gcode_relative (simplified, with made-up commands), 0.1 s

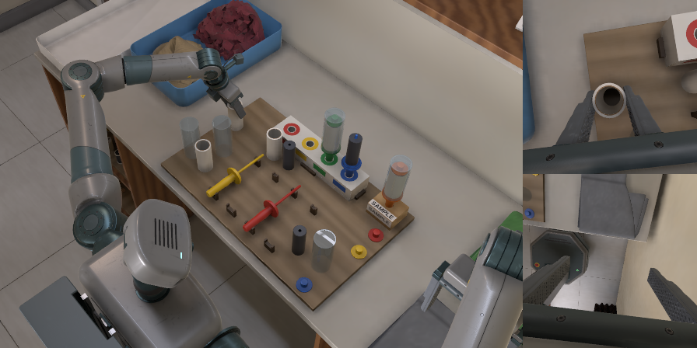R 379 -467 478, 0 0 -100, 0 -100 0, 128. L 666 477 93, 34 0 -94, 0 -100 0, 45. Base. Camera -145 -535 1461, 41 45 -80, 74 -67 0

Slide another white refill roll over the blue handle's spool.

T2 G91 G1 X-0.9 Y-3.3 Z15.3 A0.0 B0.0 C0.0 S43.8
